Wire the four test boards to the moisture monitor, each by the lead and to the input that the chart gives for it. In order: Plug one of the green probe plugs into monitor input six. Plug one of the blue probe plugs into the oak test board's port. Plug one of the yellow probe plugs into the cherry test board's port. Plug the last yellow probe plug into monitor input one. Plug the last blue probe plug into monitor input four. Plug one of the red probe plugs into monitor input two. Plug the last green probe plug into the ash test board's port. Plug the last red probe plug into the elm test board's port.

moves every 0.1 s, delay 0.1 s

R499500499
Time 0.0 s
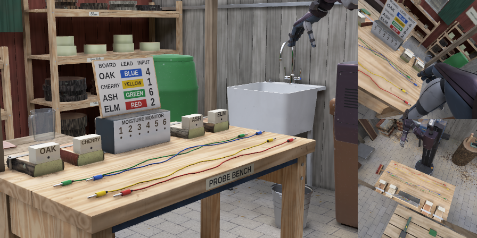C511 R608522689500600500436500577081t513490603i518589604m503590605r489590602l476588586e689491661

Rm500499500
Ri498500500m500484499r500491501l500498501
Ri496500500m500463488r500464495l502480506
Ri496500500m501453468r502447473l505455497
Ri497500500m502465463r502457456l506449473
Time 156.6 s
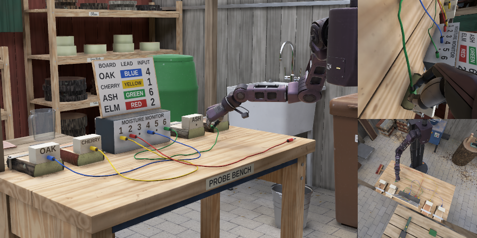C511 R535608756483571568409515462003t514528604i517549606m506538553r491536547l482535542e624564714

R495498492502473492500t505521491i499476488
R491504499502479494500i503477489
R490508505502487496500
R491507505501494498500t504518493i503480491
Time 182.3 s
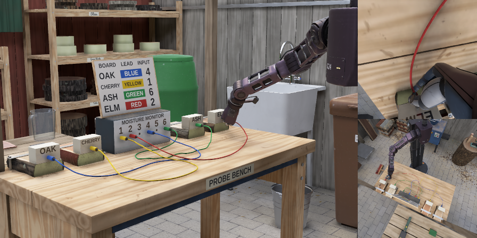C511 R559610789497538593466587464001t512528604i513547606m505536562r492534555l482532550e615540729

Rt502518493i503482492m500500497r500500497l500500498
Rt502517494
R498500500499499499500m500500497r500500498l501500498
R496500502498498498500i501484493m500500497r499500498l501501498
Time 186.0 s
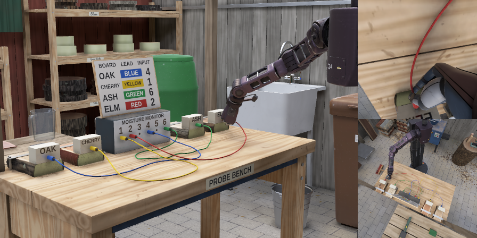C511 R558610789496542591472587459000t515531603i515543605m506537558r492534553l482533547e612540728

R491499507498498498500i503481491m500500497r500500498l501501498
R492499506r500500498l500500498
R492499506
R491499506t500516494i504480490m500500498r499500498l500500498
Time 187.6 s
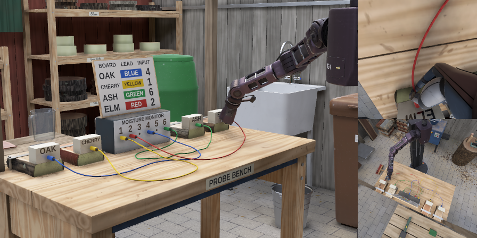C511 R556610792497539592469587462000t514532603i514541604m506538553r492535547l482535543e611541728

hold
hold
hold
R499497493t501514495i503485493
Rt500503498i501497498m500499504r500499502l501499503
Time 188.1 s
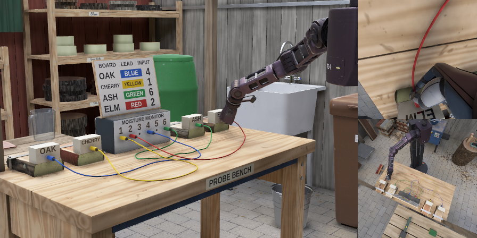C511 R556610792497539592468587462000t514533603i514542604m506538553r492535547l482535543e611540728

R499496492t499491501i499512501m500499507r500499506l501498506
R499496492t499487501i499516500m500500506r500499507
R499495492t499487501i498517500m500500505
R501496492t500493501i499509500m500500502r500499502
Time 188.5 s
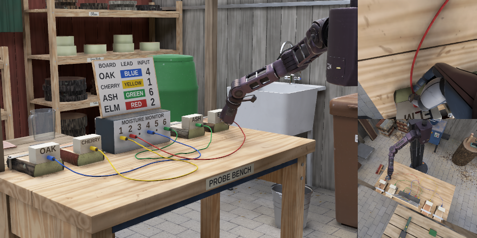C511 R556609790496539592468587462006t513526604i514551605m506537559r492534553l483533548e612539729

R503491487m500500502r500500501l500500501
R505487480i500499500r500500501
R507482472l500500501e519476508
R511478468499500499500t500495500i500505500e529486505
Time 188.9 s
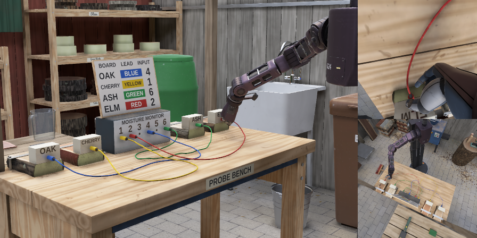C511 R558605784496538592468587463017t513519605i513560605m506537562r492534555l482533550e617532732

R518473468t500489500i500511500e543503499
R526468470500500500500e554520491
R530466472e555528484
R530467473e547520484
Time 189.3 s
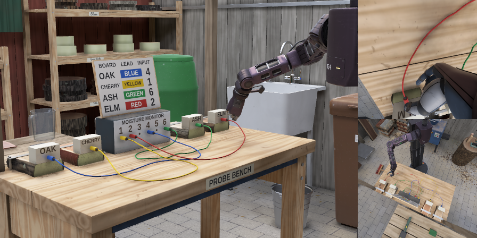C511 R563597773496540592468586461030t513510605i513569605m506537562r492534555l482533550e630533731

R525473476e534509488
R518480482
R510489489
hold
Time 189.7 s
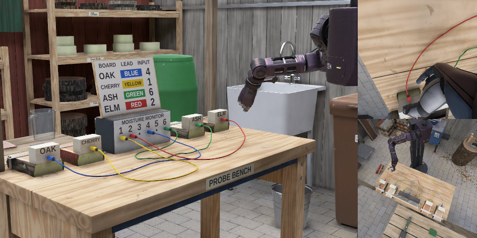C511 R573585765496539592468587462033t513508605i513570605m506537562r492534555l482533550e644538726

hold
hold
hold
hold
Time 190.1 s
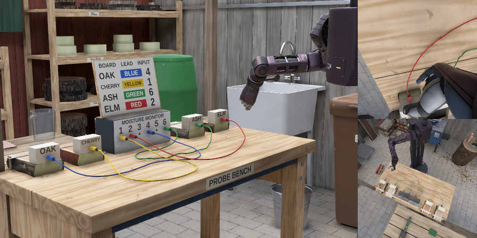C511 R575584764496539592468587462033t513508605i513570605m506537562r492534555l482533550e645538725

hold
hold
hold
hold
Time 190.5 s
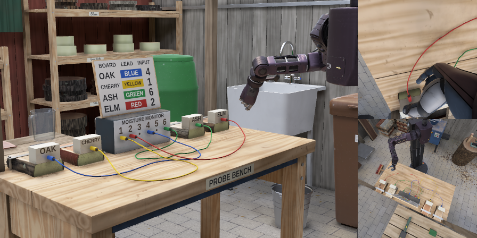C511 R575585764496539592468587462033t513508605i513570605m506537562r492534555l482533550e645538725

hold
hold
hold
hold
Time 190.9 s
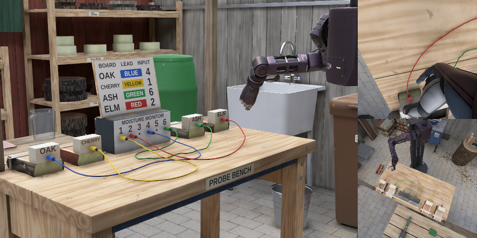C511 R575585764496539592468587462033t513508605i513570605m506537562r492534555l482533550e645538725

done
